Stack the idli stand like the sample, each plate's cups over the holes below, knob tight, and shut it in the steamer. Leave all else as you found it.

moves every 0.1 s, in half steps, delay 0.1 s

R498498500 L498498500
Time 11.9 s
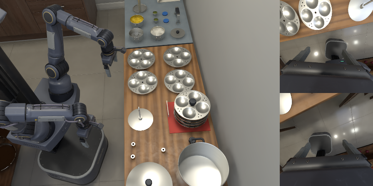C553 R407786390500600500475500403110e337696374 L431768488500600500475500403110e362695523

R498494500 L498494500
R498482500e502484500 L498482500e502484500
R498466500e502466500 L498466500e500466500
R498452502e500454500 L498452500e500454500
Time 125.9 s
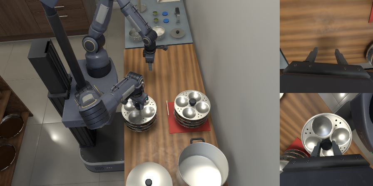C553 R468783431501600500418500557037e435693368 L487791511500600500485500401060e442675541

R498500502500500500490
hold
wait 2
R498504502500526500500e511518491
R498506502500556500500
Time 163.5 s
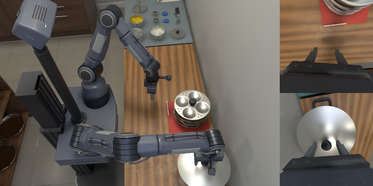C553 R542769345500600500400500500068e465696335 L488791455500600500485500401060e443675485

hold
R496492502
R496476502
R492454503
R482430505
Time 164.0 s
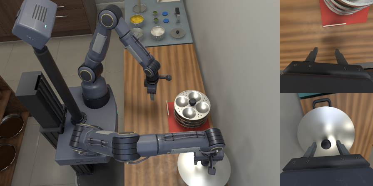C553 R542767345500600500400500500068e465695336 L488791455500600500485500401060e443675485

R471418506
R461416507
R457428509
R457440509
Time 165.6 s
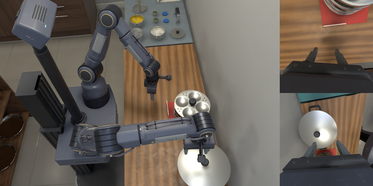C553 R530742347500600500400500500068e452684337 L488791455500600500485500401060e444675485

done
